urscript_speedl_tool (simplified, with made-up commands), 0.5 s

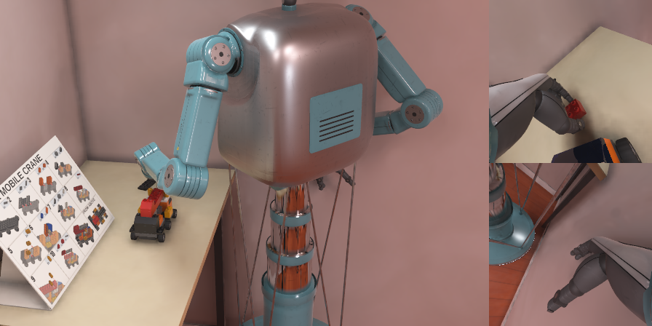R 298 994 1808, 41 91 -5, -78 38 51, 96, tips 15 -12 123, 21 106 124, 4 106 125. L -262 965 1678, 0 100 1, 2 1 -100, 28, tips 15 -17 124, 15 -77 125, 6 -43 75. Base. Camera 982, 0 45 89, 100 1 0

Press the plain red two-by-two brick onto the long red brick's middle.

right: speedl(in_tool([0.000, 0.000, 0.000, 0.00, 0.00, 0.00]), a=5)
right: rq_move(0)
right: set_thumb([0.000, 0.000, 0.000])
right: set_index([0.000, 0.000, 0.000])
right: set_middle([0.000, 0.000, 0.000])
left: speedl(in_tool([0.000, 0.000, 0.000, 0.00, 0.00, 0.00]), a=5)
left: rq_move(206)
left: set_thumb([0.000, -0.015, 0.000])
left: set_index([0.002, 0.014, 0.000])
left: set_middle([0.000, 0.000, 0.000])
set_base([0.000, 0.000, 0.000])
